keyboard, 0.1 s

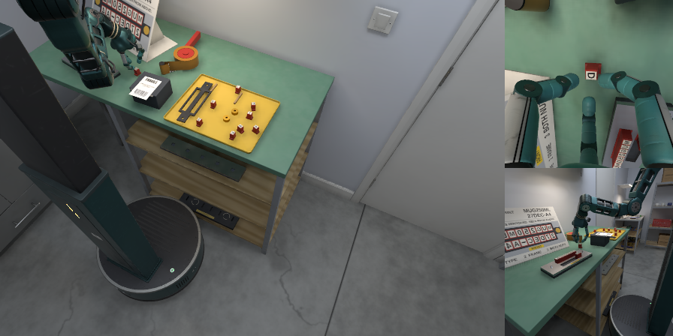R -463 876 1124, 8 99 11, -88 12 -45, 29, tips 0 -23 152, 20 11 153, -19 11 152. Base. Camera 1836, 4 82 56, 100 -5 0

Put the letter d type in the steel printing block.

> a1 f7 w1
